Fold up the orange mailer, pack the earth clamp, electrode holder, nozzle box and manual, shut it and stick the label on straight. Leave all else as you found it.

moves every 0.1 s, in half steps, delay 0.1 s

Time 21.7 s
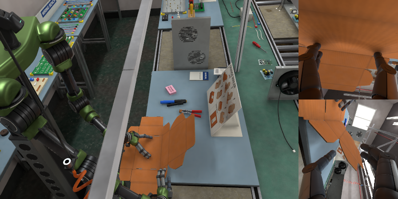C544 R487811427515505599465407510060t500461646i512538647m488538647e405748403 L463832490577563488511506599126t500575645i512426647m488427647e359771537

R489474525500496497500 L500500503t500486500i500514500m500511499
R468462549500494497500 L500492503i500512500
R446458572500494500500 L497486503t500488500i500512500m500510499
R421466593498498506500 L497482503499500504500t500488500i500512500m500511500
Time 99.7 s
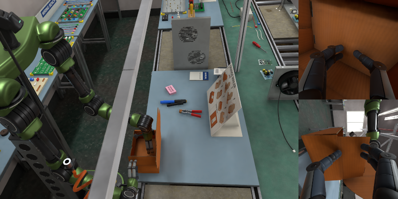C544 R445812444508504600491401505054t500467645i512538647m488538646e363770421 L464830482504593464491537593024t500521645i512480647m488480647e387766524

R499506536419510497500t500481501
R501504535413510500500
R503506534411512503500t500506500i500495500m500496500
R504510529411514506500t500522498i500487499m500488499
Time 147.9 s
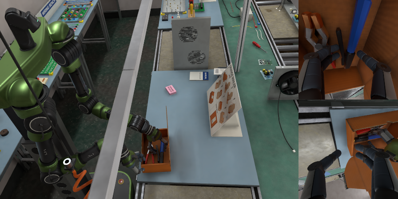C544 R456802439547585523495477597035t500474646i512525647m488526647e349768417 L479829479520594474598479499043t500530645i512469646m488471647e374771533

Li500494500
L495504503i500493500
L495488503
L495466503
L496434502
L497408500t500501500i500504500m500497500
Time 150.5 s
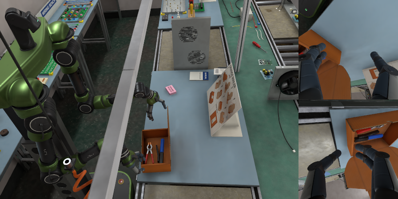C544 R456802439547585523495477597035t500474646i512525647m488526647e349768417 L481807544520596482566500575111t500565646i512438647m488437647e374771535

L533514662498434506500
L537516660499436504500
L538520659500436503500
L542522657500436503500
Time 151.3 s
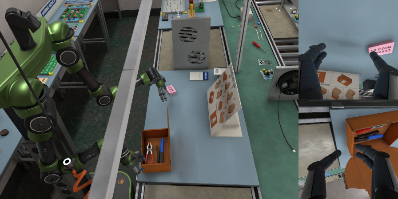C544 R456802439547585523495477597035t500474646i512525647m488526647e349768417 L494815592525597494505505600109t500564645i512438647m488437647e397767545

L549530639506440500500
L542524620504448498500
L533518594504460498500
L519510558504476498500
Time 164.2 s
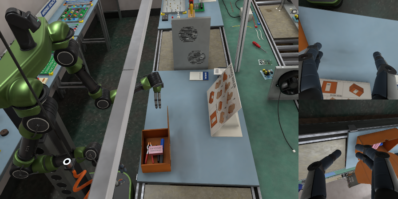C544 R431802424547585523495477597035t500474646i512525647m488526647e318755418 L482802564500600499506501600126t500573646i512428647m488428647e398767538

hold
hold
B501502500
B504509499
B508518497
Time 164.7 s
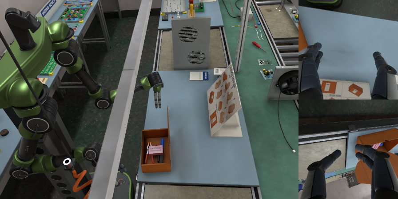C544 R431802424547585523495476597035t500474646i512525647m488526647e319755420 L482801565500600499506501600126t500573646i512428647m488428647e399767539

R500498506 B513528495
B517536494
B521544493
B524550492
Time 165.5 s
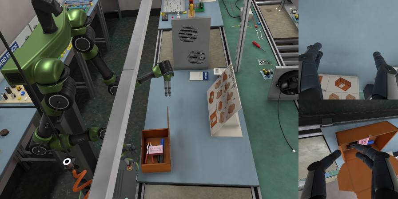C544 R447802458548585521499476597035t500474646i512525647m488526647e336755461 L504801596500600499510501599126t500573646i512428647m488428647e421767576

B529560490
B527558490
B525554491
B523548493
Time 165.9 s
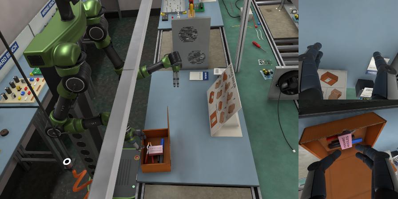C544 R459802482549585519502477597035t500474646i512525647m488526647e348755486 L520802618500600499513501599126t500573646i512428647m488428647e436767600

B520541494
B516534495
B512526496
B508516497
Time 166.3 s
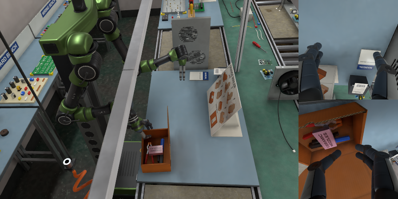C544 R468802497549585518504477597035t500474646i512525647m488526647e355755502 L531802632500600499515501599126t500573646i512428647m488428647e445767614

B503507498
hold
hold
hold
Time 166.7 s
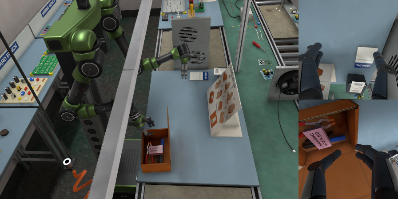C544 R469802499549585518504477597035t500474646i512525647m488526647e356755504 L532801633500600499515501599126t500573646i512428647m488428647e446767615

hold
hold
L514510512
L529520522
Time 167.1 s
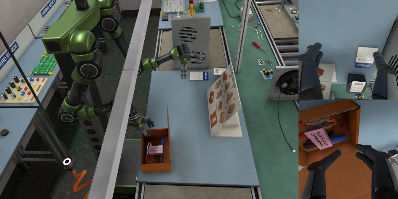C544 R469802499549585518504477597035t500474646i512525647m488526647e356755503 L533801633500600499515501599126t500573646i512428647m488428647e446767615

L550534537503500500500
L569546551
L584558561
L593564569
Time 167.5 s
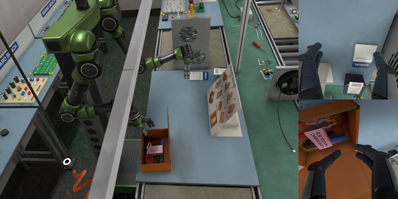C544 R469802499549585518504477597035t500474646i512525647m488526647e356755503 L539806638499600500516500599126t500573646i512428647m488428647e452765616

L593564569
L588558567498500499500
L573548557
L556536545
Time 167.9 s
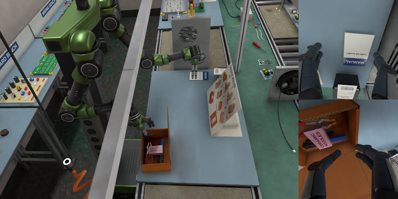C544 R469802499549585518504477597035t500474646i512525647m488526647e356755503 L556818651499600500515501599126t500573646i512428647m488428647e471756622

L533522529
hold
hold
hold
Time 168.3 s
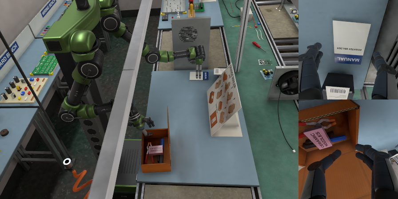C544 R469802499549585518504477597035t500474646i512525647m488526647e356755503 L562822655499600499516501599126t500573646i512428647m488428647e476752624

hold
L502516504
L505536507
L502550507
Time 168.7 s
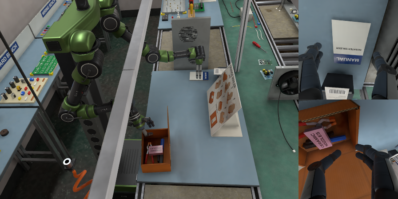C544 R469802499549585518504477597035t500474646i512525647m488526647e356755503 L563824656500600500516500599126t500573646i512428647m488428647e477751624

L500552503
L497548500
L497536500
L497522500
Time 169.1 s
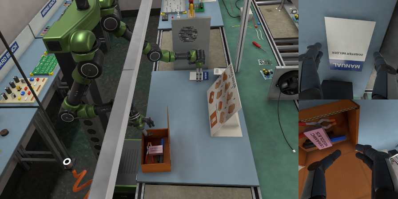C544 R469802499549585518504477597035t500474646i512525647m488526647e356755503 L563833656499600499515501599126t500573646i512428647m488428647e480749625

hold
hold
L498502499
hold
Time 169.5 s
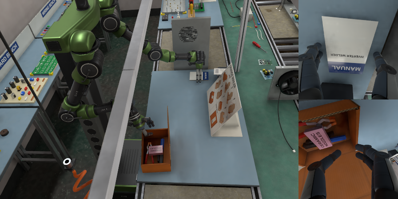C544 R469802499549585518504477597035t500474646i512525647m488526647e356755503 L563834656500600500516500599126t500573646i512428647m488428647e480748625

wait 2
Lt500495500i500505500m500505500
hold
Lt500495500i500505500m500505500
Lt500494500i500506500m500506500
Lt500493501i500506501m500507501
Lt500493501i500507501m500507501
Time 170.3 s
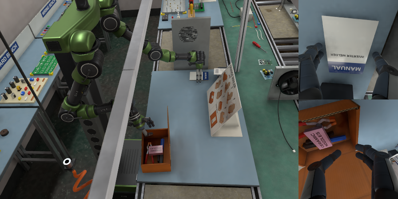C544 R469802499549585518504477597035t500474646i512525647m488526647e356755503 L563834656500600500516501599121t500569645i512431646m488432646e481748625

Lt500493501i500507501m500507501
Lt500493501m500507501
Li500507501m500507501
Lt500494501i500507501m500507501
hold
Lt500494500i500507500m500507500
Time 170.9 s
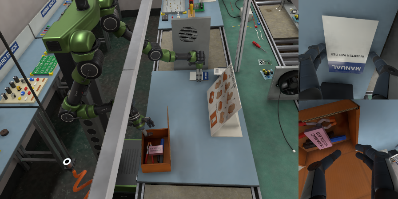C544 R469802499549585518504477597035t500474646i512525647m488526647e356755503 L563833656500600499516501599106t500562645i512438646m488439646e481748625

hold
Lt500494500i500506500m500507500
Lt500499501i500507501m500507501
Lt500497501i500503501m500503501
Lt500492502i500507502m500507502
Lt500486501i500510502m500510502
Lt500482501i500514502m500514502
hold
Lm500515501
Lt500485501
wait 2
L497490500500498500500
L497472500
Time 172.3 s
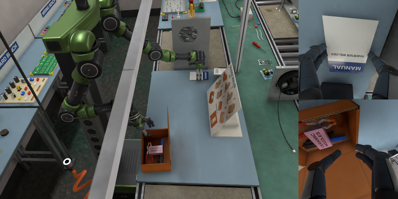C544 R469802499549585518504477597035t500474646i512525647m488526647e356755503 L563833656500600499516501599100t500558645i512441646m488441646e481748625

L497450500
L497436500
L496448499
hold
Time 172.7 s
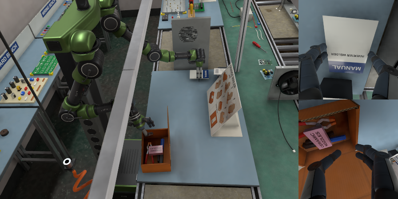C544 R469802499549585518504477597035t500474646i512525647m488526647e356755503 L563828657500600499515501599100t500558645i512441646m488441646e478751625

hold
hold
hold
hold
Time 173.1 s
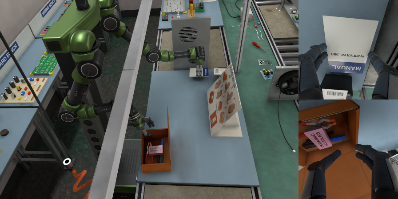C544 R469802499549585518504477597035t500474646i512525647m488526647e356755503 L563824656500600499515501599100t500558645i512441646m488441646e477751625

B499497500
B496491501
B492482503
B487473505
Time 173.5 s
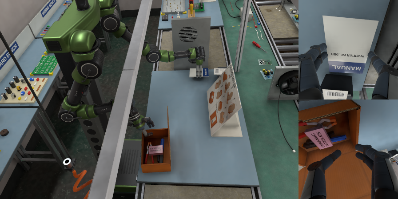C544 R468802497549585518504477597035t500474646i512525647m488526647e354755500 L562825655499600499515501599100t500558645i512441646m488441646e475751621

B483464506
B480456507
B477450508
B475445509
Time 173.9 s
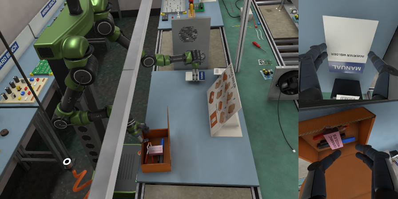C544 R459802482549585519502477597035t500474646i512525647m488526647e345755482 L550824642500600499513501599100t500558645i512441646m488441646e463752606

B474441510
B473439511
B472439510
B473440510
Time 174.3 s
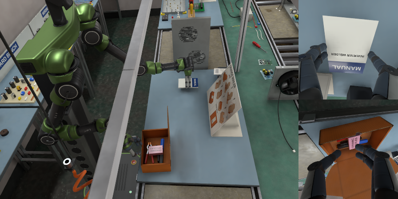C544 R448802460548585521499477597035t500474646i512525647m488526647e334755455 L534824622500600499510501600100t500558645i512441646m488441646e448751583

B474442510
B475445509
B477450508
B481457507
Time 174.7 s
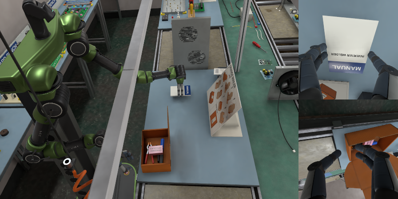C544 R437802437547585522496476597035t500474646i512525647m488526647e324755430 L518824602500600500507500600100t500558645i512441646m488441646e434751561

B484465506
B487473505
B491482503
B496491501
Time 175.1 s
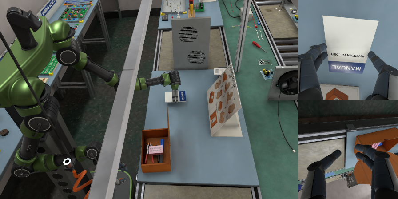C544 R432802425547585523495476597035t500474646i512525647m488526647e319755419 L510824591500600500505500600100t500558645i512441646m488441646e428751552

hold
hold
hold
hold
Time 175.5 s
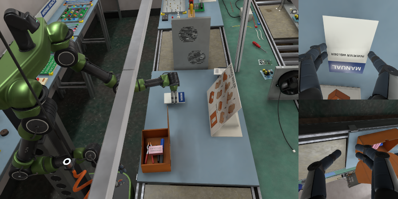C544 R431802424547585523495477597035t500474646i512525647m488526647e318755417 L510824590500600499505501600100t500558645i512441646m488441646e427751550

hold
hold
hold
hold
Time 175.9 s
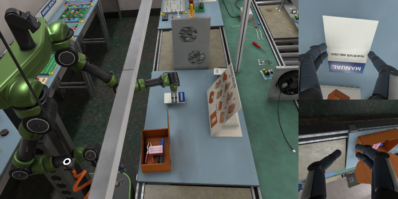C544 R431802423547585523495477597035t500474646i512525647m488526647e318755417 L509824590500600499505501600100t500558645i512441646m488441646e427751550

hold
L485490484500506500500
L467478464499514502500
L442464435497524503500
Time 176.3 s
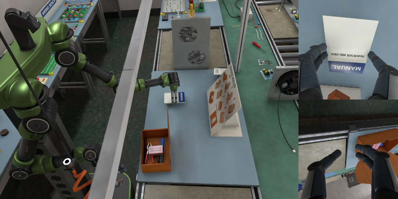C544 R431802424547585523495477597035t500474646i512525647m488526647e318755417 L509824589500600499506501600100t500558645i512441646m488441646e426752549

L425452412496534502500
L411446395496540502500
L405442390496544502500
L404440384496546502500
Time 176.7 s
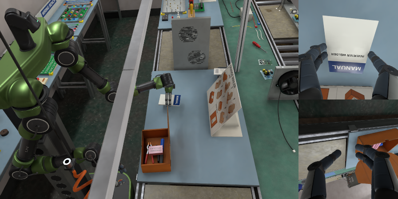C544 R431802424547585523495477597035t500474646i512525647m488526647e318755417 L499818577499600498522502598100t500558645i512441646m488441646e411762543

L404442381495548503500
L408446377496550505500
L412452372498550506500
L417458366498552506500
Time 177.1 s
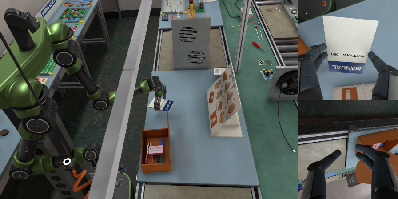C544 R431802423547585523495477597035t500474646i512525647m488526647e318755417 L484808558497600497546504589100t500558645i512441646m488441646e393769536

L425464360499554504500
L437472352499558504500
L451480348499562502500
L469492342497564500500
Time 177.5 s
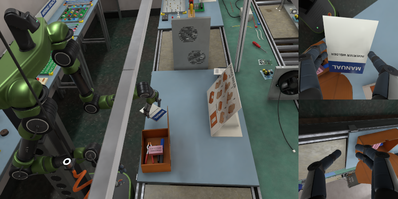C544 R431802423547585523495477597035t500474646i512525647m488526647e318755417 L470802533493600499573506568100t500558645i512441646m488441646e379771533

L486502341497564497500
L501512338495564496500
L511520339497564495500
L520526341495562493500
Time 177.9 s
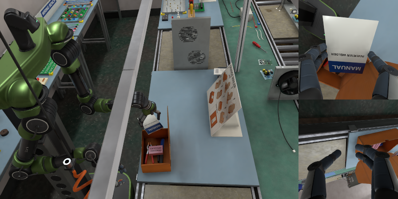C544 R431802423547585523495477597035t500474646i512525647m488526647e318755417 L468802508494600500592505538100t500558645i512441646m488441646e379771531

L525528350497558492500
L522526372498550493500
L520522399497540495500
L512514437
